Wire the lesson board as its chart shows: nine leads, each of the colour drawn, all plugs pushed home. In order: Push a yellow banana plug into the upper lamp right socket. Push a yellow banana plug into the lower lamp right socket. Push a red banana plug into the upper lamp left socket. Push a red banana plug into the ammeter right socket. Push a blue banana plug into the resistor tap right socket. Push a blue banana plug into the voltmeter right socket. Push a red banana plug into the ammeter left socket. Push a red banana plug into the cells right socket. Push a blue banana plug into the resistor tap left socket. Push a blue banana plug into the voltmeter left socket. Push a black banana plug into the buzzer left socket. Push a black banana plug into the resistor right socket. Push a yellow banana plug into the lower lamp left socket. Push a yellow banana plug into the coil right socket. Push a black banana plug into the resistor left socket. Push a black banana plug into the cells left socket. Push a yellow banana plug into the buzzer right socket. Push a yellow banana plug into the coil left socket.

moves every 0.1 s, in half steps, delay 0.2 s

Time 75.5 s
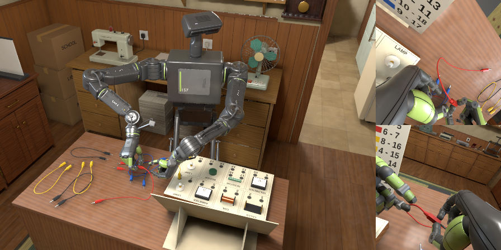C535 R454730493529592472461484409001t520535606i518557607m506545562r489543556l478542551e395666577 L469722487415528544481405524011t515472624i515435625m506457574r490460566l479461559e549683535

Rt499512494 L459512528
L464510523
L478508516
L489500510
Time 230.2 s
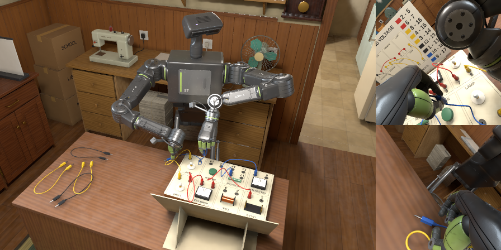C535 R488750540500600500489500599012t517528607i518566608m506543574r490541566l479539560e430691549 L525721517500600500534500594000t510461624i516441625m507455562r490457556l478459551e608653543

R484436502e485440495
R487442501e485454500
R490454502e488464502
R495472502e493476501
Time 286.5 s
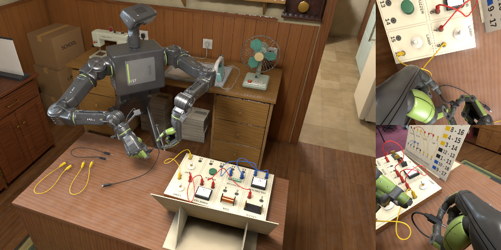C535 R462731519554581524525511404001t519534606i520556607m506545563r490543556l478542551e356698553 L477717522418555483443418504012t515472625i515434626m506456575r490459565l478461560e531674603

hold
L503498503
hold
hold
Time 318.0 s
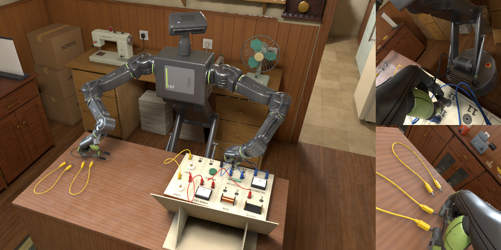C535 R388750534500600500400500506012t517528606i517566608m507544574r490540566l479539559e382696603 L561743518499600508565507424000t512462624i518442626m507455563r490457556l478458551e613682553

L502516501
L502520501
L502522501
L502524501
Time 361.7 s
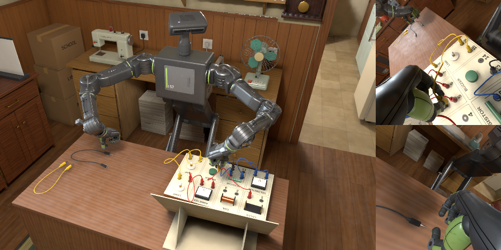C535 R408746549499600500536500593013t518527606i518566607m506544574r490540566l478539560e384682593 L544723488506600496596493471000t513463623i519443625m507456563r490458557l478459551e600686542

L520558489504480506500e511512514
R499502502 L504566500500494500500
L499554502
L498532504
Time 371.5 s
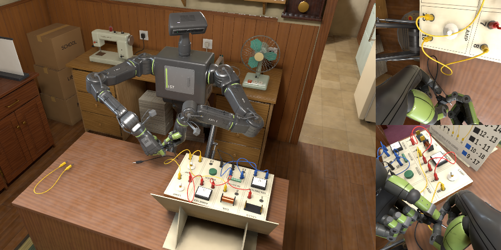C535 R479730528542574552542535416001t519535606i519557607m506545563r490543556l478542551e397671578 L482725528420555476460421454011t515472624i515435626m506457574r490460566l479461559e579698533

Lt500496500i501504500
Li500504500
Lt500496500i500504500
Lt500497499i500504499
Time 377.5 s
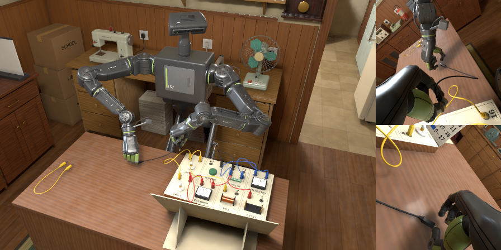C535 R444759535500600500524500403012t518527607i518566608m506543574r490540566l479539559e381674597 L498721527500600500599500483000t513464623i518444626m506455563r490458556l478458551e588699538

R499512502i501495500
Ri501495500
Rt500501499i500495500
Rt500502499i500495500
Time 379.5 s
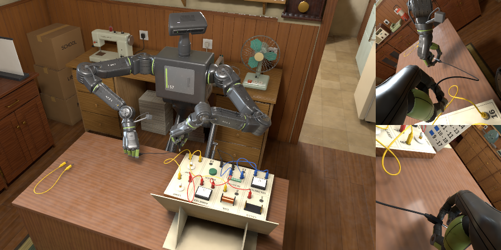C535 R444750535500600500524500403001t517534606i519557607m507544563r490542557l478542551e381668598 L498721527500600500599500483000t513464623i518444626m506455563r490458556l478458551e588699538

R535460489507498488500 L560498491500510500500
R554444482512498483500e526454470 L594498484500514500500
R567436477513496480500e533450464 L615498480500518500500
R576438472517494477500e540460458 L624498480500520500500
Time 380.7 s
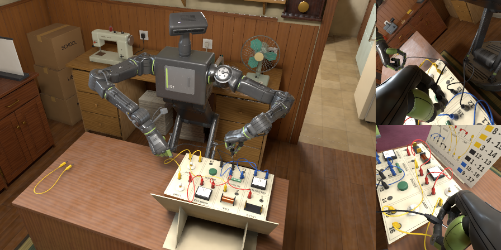C535 R493730519544581538539521410001t517534606i519557607m507544563r490542556l478542551e406670572 L565722515499600500585500448000t512464623i518444626m506455563r490458556l478458551e620684563

R586496472520496474500e581554465 L529568498499506497500
R569492478518496479500 L506564502
R550494485513498484500 L498546504
R527494492 L497524503
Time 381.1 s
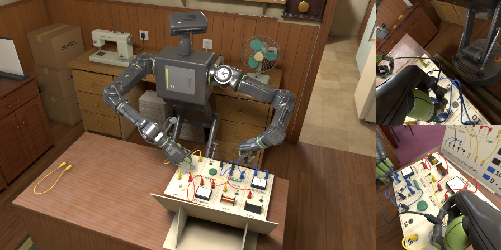C535 R513729513555564553547528416001t517534606i519557607m507544563r490542556l478542551e422682564 L575735514500600500582500443000t512464623i518444626m506455563r490458556l478458551e620685565

R509496500502500496500
hold
R497498503
hold
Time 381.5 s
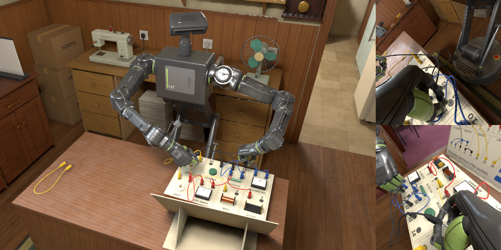C535 R517728512558560555549528418001t517534606i519557607m507544563r490542556l478542551e427685563 L574738514500600500582500443000t512464623i518444626m506455563r490458556l478458551e620686564

hold
L496504500511500496500e486510481
L492510499520500494500
L494508498515500496500
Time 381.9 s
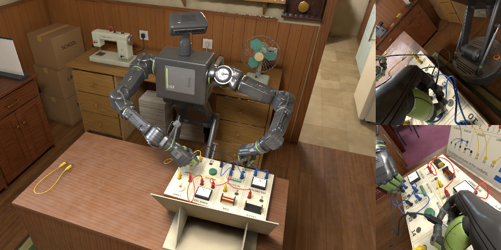C535 R517728512558560555549528417001t517534606i519557607m507544563r490542556l478542551e426685563 L574739514501600503582501443000t512464623i518444626m506455563r490458556l478458551e619687563

L497504501
L498502504
L496504505
L495504502
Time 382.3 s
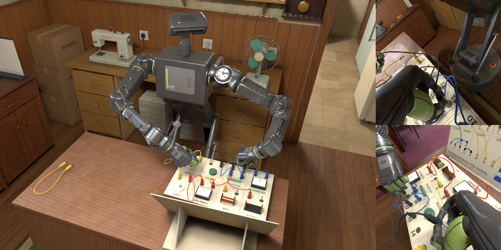C535 R517728512558560555549528417001t517534606i519557607m507544563r490542556l478542551e426685563 L574740513503599510582503443000t512464623i518444626m506455563r490458556l478458551e617689560

L496504500
L497506501
L498508504
hold
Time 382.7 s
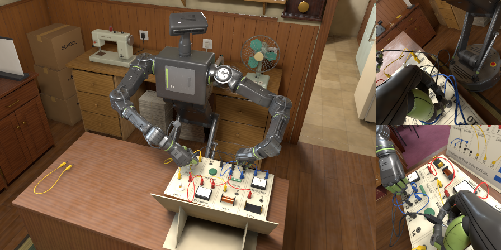C535 R517728512558560555549528417001t517534606i519557607m507544563r490542556l478542551e426685563 L573742513503599510582503443000t512464623i518444626m506455563r490458556l478458551e616690560

hold
hold
L499506502
L499512502t505477491i502523489r500499500
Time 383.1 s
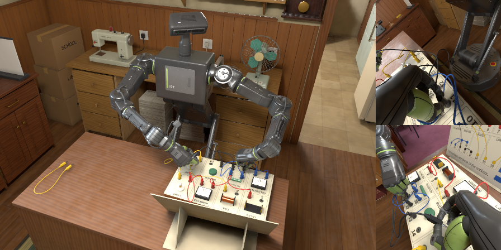C535 R517728512558560555549528417001t517534606i519557607m507544563r490542556l478542551e426685563 L573743513503599510582503443000t512464623i518444626m506455563r490458556l478458551e616690560

L499516502
L501516503
L501516503
L501520503
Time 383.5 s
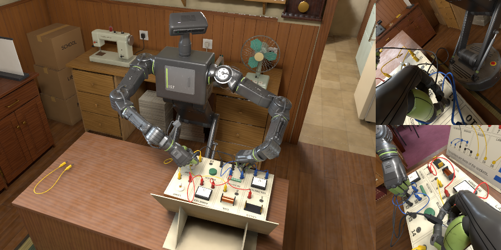C535 R517728512558560555549528417001t517534606i519557607m507544563r490542556l478542551e427685563 L573745513503599510582503443000t512464623i518444626m506455563r490457556l478458551e616691560

L501524503
L502524501
L502520501
hold
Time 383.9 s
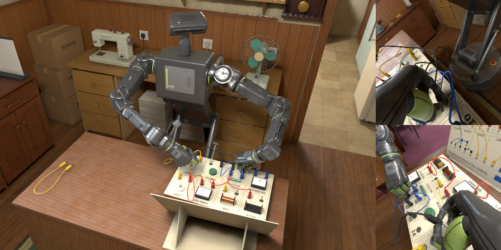C535 R517728512558560555549528417001t517534606i519557607m507544563r490542556l478542551e427685563 L573747513503600510582503443000t512463623i518444625m506455563r490457556l478458551e616692559

hold
L499510502
L498500504t505478492
L498498504t505485495i502517493m500500502r500501502l500501501
L499496502t504497499i499503498m500501504r500502506l501501503
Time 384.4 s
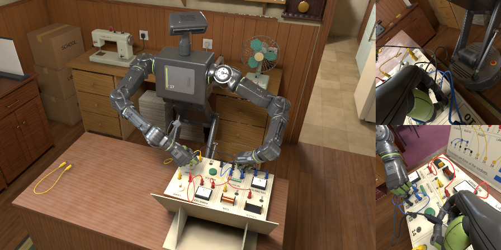C535 R517728512558560555549528417001t517534606i519557607m507544563r490542556l478542551e427685563 L573746513503599510582503443000t512464623i518444626m506455563r490457556l478458551e616692560

L498496504t503506501i497493500m500501509l501502507
Lt502508501i496492500m500499507r500501507l500501504
Lt503508501i498492500m500499504r500501505
L499492502m500500502l500500502
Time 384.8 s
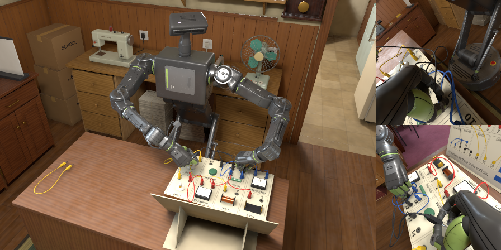C535 R517728512558560555549528417001t517534606i519557607m507544563r490542556l478542551e426685563 L573746513503599510582503443004t514467624i517440625m506457570r490459562l479460556e616691560

L499468502t500501500i499499500
L497438501500502500500m500500502
L490412502496508498500m500500502l501500501
L481402505493518497500
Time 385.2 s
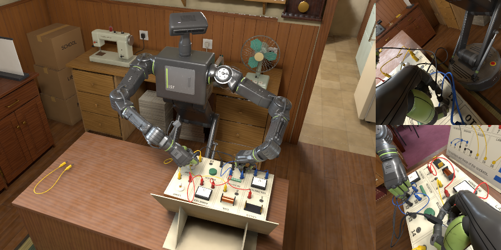C535 R517728512558560555549528417001t517534606i519557607m507544563r490542556l478542551e426685563 L573742513503599510582503443013t516473624i515434625m506456573r490460566l478460558e616690560

L467426505486538496500
L452456505481556494500e472498464
L447472506476562494500e473484462
L447472506475564498500e479476469
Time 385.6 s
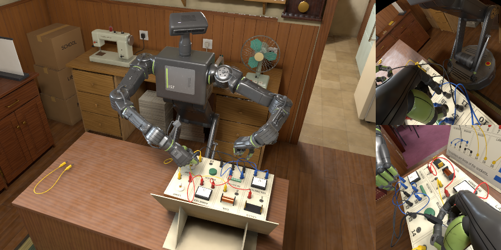C535 R517728512558560555549528417001t517534606i519557607m507544563r490542556l478542551e426685563 L568725513507600500568496427012t515472624i515434626m506456574r490460566l479460559e613687554

L449472506474564500500e480472472
L451472507475564502500e481468474
L452474505475562507500e485472480
L452476505478562510500e486476483
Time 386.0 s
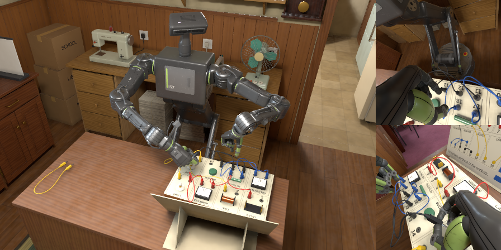C535 R517728512558560555549528417001t517534606i519557607m507544563r490542556l478542551e426685563 L557719513504597477525477406012t515472624i515434626m506456574r490460566l479460559e609681548

L455474504479564513500e489478486
L455474502478564515500
L455474502481562518500
L454474502485562520500
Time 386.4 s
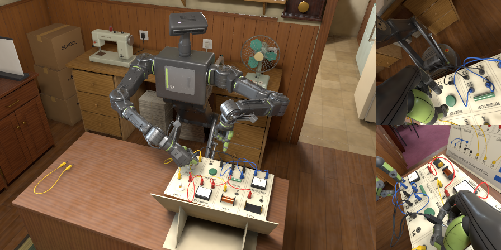C535 R517729512558560555549528417001t517534606i519557607m507544563r490542556l478542551e426685563 L546714513481591464481461410012t515472624i515434626m506456574r490460566l479460559e606677545

L454476500486564522500
L455476498488562523500
L459482500490556522500
L464492502492548518500
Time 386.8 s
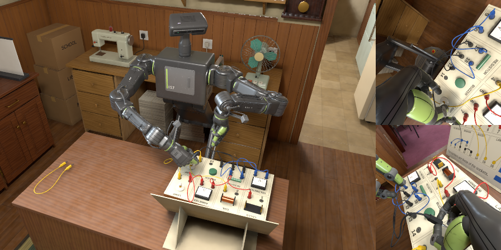C535 R517728512558560555549528417001t517534606i519557607m507544563r490542556l478542551e426685563 L535708513452582470450446433012t515472624i515434626m506456574r490460566l479460559e604677543

L475514507495532511500
L489532510498514506500
L498526510
L500508504
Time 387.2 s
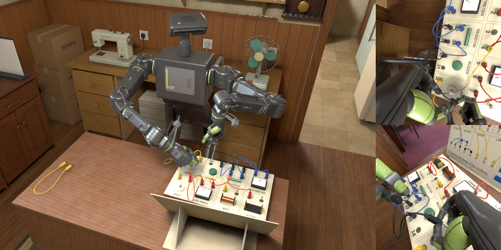C535 R517728512558560555549528417001t517534606i519557607m507544563r490542556l478542551e426685563 L528709514436575484439437452012t515472624i515434626m506456574r490460566l479460559e604680543

hold
hold
L478506515498498499500e492492494
L460518522496496498500e483502488
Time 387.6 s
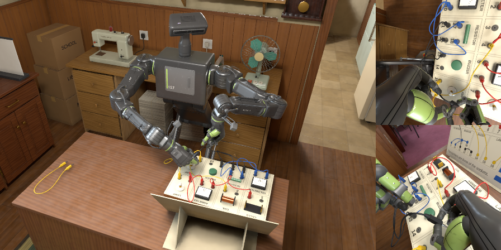C535 R517728512558560555549528417001t517534606i519557607m507544563r490542556l478542551e426685563 L528712514435574484439437453012t515472624i515434626m506456574r490460566l479460559e604680544

L457532508e477512483
L465542489e475518483
L478534480e481520489
L490524478e487516494
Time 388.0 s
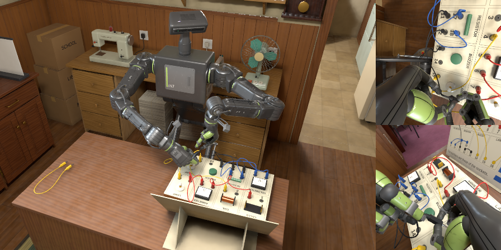C535 R517729512558560555549528417001t517534606i519557607m507544563r490542556l478542551e427685563 L520718515436575482439436453012t515472624i515434626m506456574r490460566l479460559e600682540

L497512488498500499500e494506498
Le498504499
hold
Lt500495500i501506500
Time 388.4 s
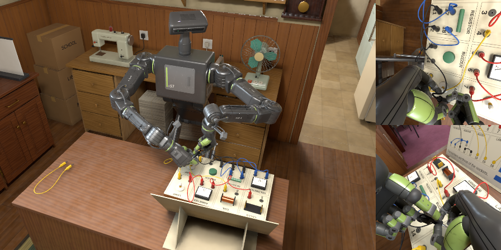C535 R517728512558560555549528417001t517534606i519557607m507544563r490542556l478542551e427684563 L519722512436575482439436453012t515472624i515434626m506456575r490460566l479460559e598684540

hold
Lt500495500i501507500
Lt500496500i501507500
Lt500496500i501507500
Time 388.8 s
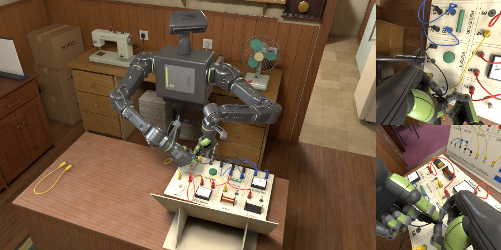C535 R517728512558560555549528417001t517534606i519557607m507544563r490542556l478542551e427684563 L519722512436575482439436453005t515468624i516439626m506456575r490460566l479460559e598684540

Lt500501500i501508499
Lt500498499
Lt500491497i501511496m500500499r500500499
Lt502482495i503518493m500500497r500500497l500500498
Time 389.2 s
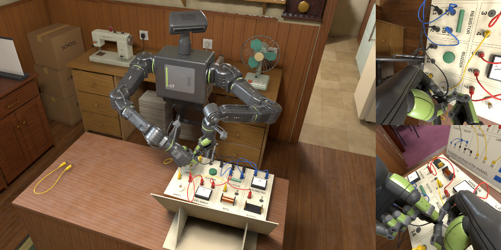C535 R517728512558560555549528417001t517534606i519557607m507544563r490542556l478542551e427684563 L519722512436575481439436453004t515469625i516443627m506456575r490460566l479460559e598684540

Lt503474491i505526489
Lm500500497r500500497l501500497
Li504525489m500500497r500500497
Lm500500497r500500497l501499498
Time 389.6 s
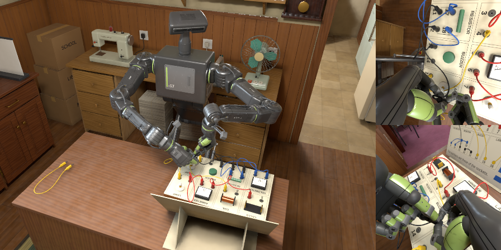C535 R517728512558560555549528417001t517534606i519557607m507544563r490542556l478542551e427684563 L519722512436575481439436453001t515466625i516444626m506456571r490460563l479460557e598684540

Lt503475490i505526488m500500497r500500497l500500498
Lm500500497r500500497l500500498
hold
Lm500500497r500499498l500499498
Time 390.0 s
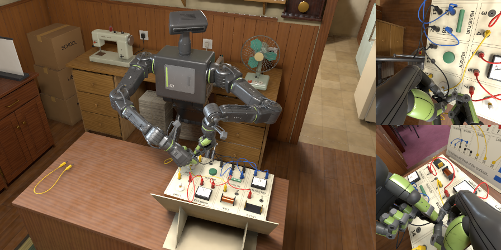C535 R517728512558560555549528417001t517534606i519557607m507544563r490542556l478542551e427684563 L519722512436575481439436453001t514466625i516445626m506456567r490460560l479460554e598684540

hold
Lm500500497r500499498
Rt501508496i501492496
Rt500503499i500497499 Lm500499498r500499499l500499499
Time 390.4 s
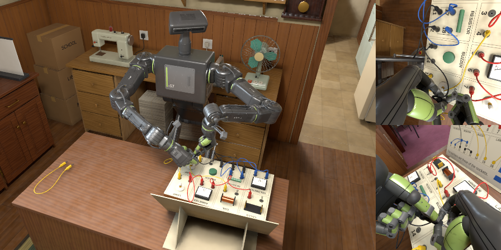C535 R517728512558560555549528417001t517534606i519557607m507544563r490542556l478542551e427684563 L519722512436575481439436453001t514466625i516445626m506456564r490459557l479459552e598684540

Rt500499500i500501500
Rt500497500i500503500
Rt500495500i499505500 Lr499498499
Rt500493501i499508500m500499505r500500503l501498502
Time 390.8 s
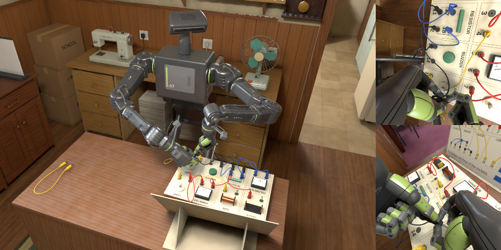C535 R517728512558560555549528417004t517532606i518558607m507544563r490542556l478542551e427684563 L519722512436575481439436453002t514466625i516445626m506455562r490459556l478458551e598684540

Rt500494500m500499506r500499504l500499503
Rt501499500m500500506r500500505l500498506 L499498502
Ri500501501m500500506r500500504
Rm500500505r500500503l500500503
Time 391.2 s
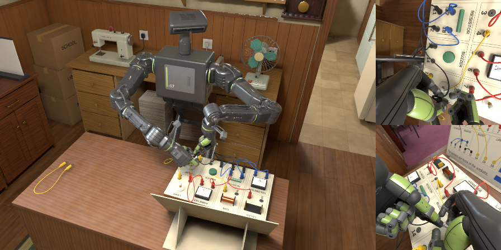C535 R517728512558560555549528417014t517526607i517566607m507543569r490542560l478540555e427684563 L519722512436575481439436453001t513466624i516445626m506455562r490457556l478458551e598684540

R496500500r500500502l501500502
R475508491r500500502
R450516485 L501496503
R421516492r500499501l500500501 L514484504500494500500
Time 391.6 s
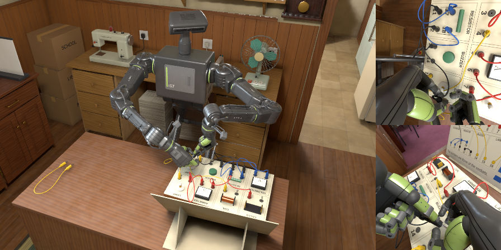C535 R515729511558561555549528417013t517527607i518566608m507543574r490542564l479539559e426685564 L519722512436575481439436453001t513466624i516445626m506455562r490457556l478458551e598684540

R400514504r500499501 L529472504501486498500
R384506515e427504532 L537478496505470493500
R378502521499502502500r500499501e423500536 L536490487508454491500
R376500525499506502500e419496546 L538498477509444489500
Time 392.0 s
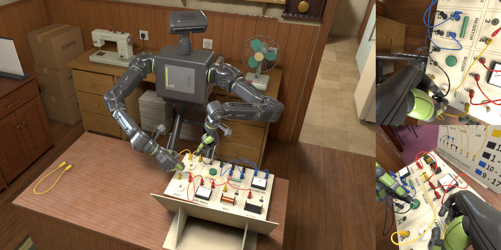C535 R494733511558561554549528417013t517527607i518566608m507543574r490541565l479539559e414687569 L524718511440576475444438445001t513466624i516445626m506455562r490457556l478458551e601682542

R375500526498508504500e420490554 L542500474510438487500
R375498526498514506500 L544500473510434487500
R375494526495522507500 L544498473512434488500e504490502
R377494527494530508500 L542498473513434490500e504490502
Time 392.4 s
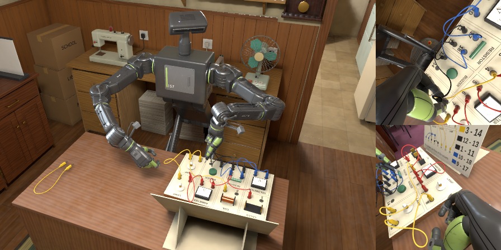C535 R467733515560563549541528413013t517527607i518566608m507543574r490540566l479539559e395686581 L534719504463583459471448420001t513466624i516445626m506455562r490457556l478458551e602681543

R374492528494536513500 L543498471512434492500
R376492529495542515500 L543500471513436495500
R376494529496548518500e446464594 L544500469515434496500
R381496529498556521500e456456590 L544500469516434498500
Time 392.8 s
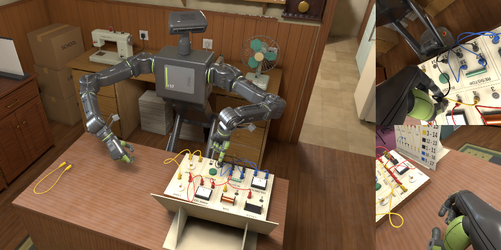C535 R439732520565571528513526404013t517527607i518566608m507543574r490540566l479539559e379680601 L545719497490589456512458410001t513466624i516445626m506455562r490457556l478458551e603680543

R382498530499560523500e467454582 L547500468514434502500
R391500529500562524500 L548500469514436504500
R399500526503564523500 L547498466514436504500
R405502522507566523500 L547500466513434506500
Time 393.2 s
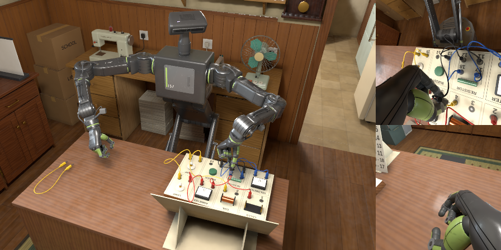C535 R413733525558582499466523409013t517527607i518566608m507543574r490540566l479539559e371671620 L556720491509594468556469423001t513466624i516445626m506455562r490457556l478458551e604680544

R409506519510566522500 L549502467511434509500
R414510517513566521500 L552500466510436511500e511494509
R419512517517566521500 L551500468509436510500
R426514514521566518500 L551500468506434511500
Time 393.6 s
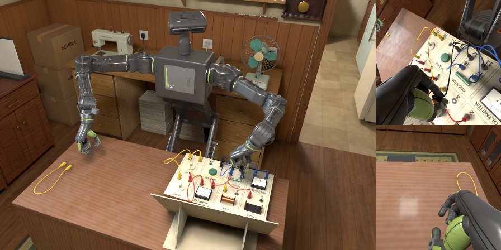C535 R392735529539590480423520439013t518527607i518566608m507543574r490540566l479539559e370669626 L567721483514598485589480458001t513466624i516445626m506455562r490457556l478458551e606679545

R431520514522566514500 L551500468505434513500
R433520513525566513500e517496435 L554500467504436515500
R434520511525566513500e522492429 L554502467503436514500
R434520511526566511500 L550512470503440514500
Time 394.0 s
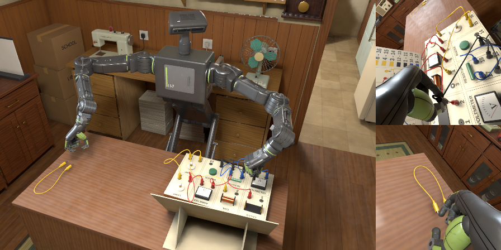C535 R375739531518596481402516486013t518527607i518566608m507543574r490540566l479539559e372668617 L578721477509600496599492505001t513465624i516445626m506455562r490457556l478458551e609680548

R434520511526564511500 L543524475502448512500
R440522509524560510500 L528546486499466506500e511506514
R450526509522552510500 L511564496
R469536506515534506500 L499558502
